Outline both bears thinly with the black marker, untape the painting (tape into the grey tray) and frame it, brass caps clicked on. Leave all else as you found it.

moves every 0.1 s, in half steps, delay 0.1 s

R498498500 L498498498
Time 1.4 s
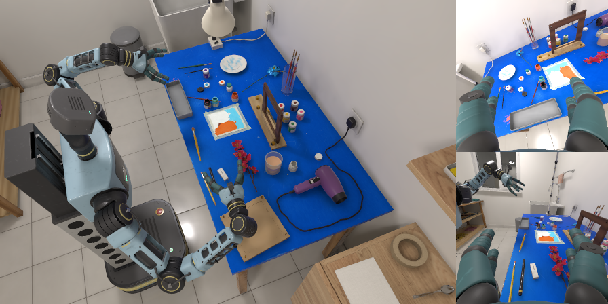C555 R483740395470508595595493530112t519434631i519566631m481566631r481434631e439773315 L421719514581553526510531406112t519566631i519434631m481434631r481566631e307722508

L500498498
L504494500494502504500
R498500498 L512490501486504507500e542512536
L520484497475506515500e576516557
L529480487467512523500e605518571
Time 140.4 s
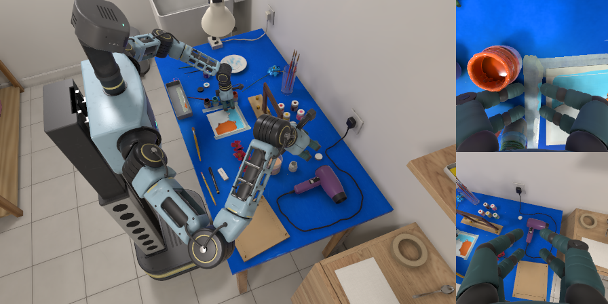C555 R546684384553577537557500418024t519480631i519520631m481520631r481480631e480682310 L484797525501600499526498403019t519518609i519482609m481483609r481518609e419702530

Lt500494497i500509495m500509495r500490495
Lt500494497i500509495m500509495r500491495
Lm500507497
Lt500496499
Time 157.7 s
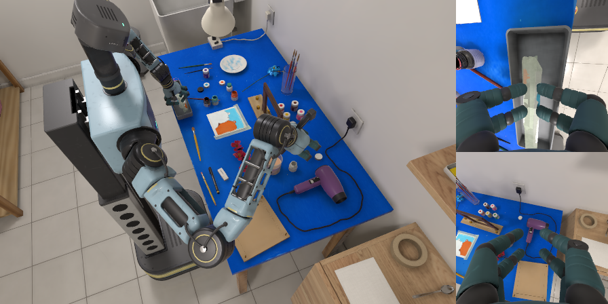C555 R546684384553577537557500418024t519480631i519520631m481520631r481480631e480682310 L426788527524597508409526468011t519513609i519486608m481486608r481514608e372673537

L498504498t500512502i500489502m500488502r500512502
Li500489502
hold
Lt500503500
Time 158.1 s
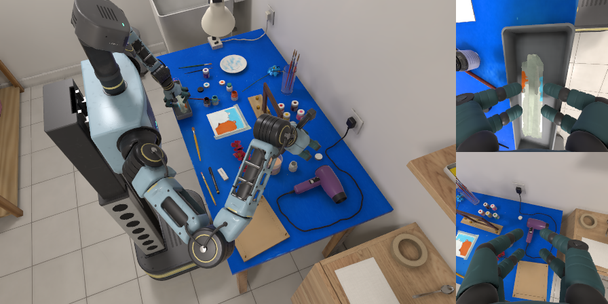C555 R546684384553577537557500418024t519480631i519520631m481520631r481480631e480682310 L426789527524597508409526468032t519524610i519476610m481476610r481523610e372673537

Lt500503500r500502500
Lr500502500
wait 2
Lt500501500
Lt500501500r500501500
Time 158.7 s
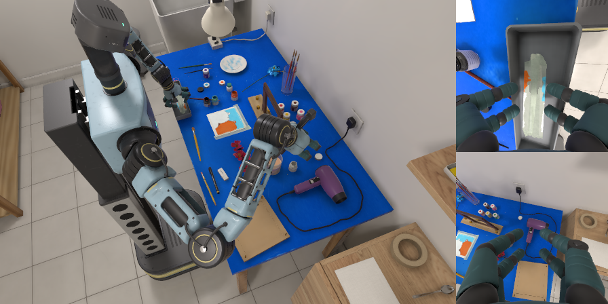C555 R546684384553577537557500418024t519480631i519520631m481520631r481480631e480682310 L426789527524597509409526468035t519525610i519474610m481474610r481526610e372673537

Lt500500501
Lt500500501
Lt500499500
Lt500500499
L500492500500496500500t500492498i500503499m500504499r500496499
L502478498498490500500t500497499
L510466492498480500500t500495499i500503499
L521462485496472502500t500497499i500504499m500506499r500495499
L537470476496464502500t500497500i500506500r500495500
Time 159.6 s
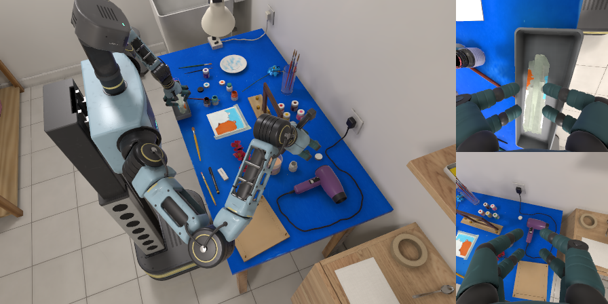C555 R546684384553577536557500418024t519480631i519520631m481520631r481480631e480682310 L428785526523597510412525459027t519520609i519477609m481479609r481522609e371672537

L556482466494460502500t500499500i500501500m500501500r500499500
L572492457494456502500t500498499i500504498m500503498r500497498
L580498452494454504500t500499500i500501500m500501500r500499500
L584500450494452504500t500498499i500504498m500503499r500497499
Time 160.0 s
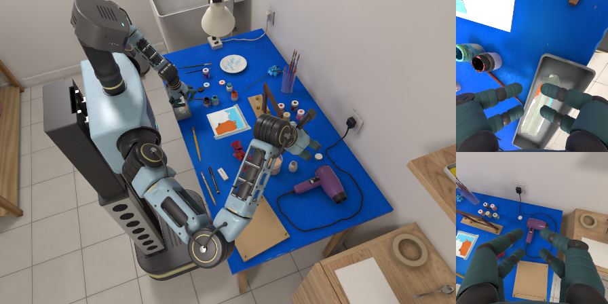C555 R546684384553577536557500418024t519480631i519520631m481520631r481480631e480682310 L438783520519598511424522439020t519518608i519481609m481482608r481518608e378677539

L582502450494452504500m500503499r500497499
L582502450494452502500t500500501i500501501m500500501r500500501
L582502450494452502500t500501501e592548498
L584502450494452502500i500499501e594546492
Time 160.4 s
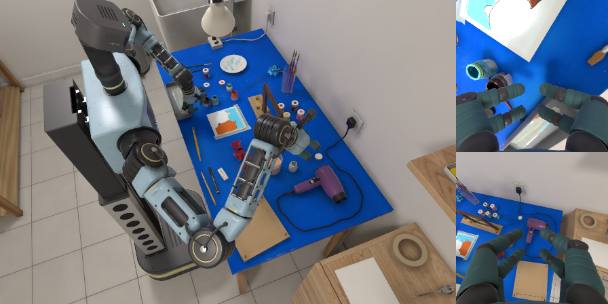C555 R546684384553577536557500418024t519480631i519520631m481520631r481480631e480682310 L452784512514598512444518419018t519517609i519483609m481483609r481517609e391687540

L584502452494452502500
L584502452494452502500
L582502450494452502500
L582502450494454502500
